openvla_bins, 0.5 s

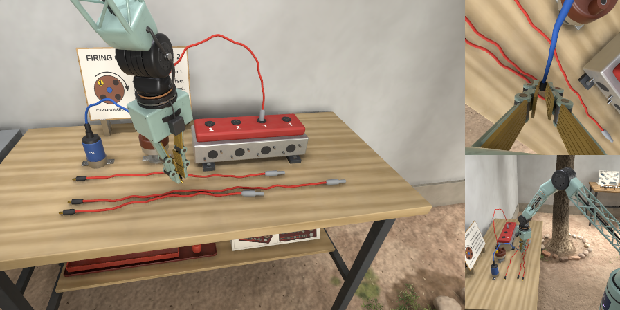R -154 49 778, 6 74 67, 66 -54 53, 14. Base. Camera 569, 3 -82 -58

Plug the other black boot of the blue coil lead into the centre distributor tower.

121 106 131 146 192 145 0 128 128 128
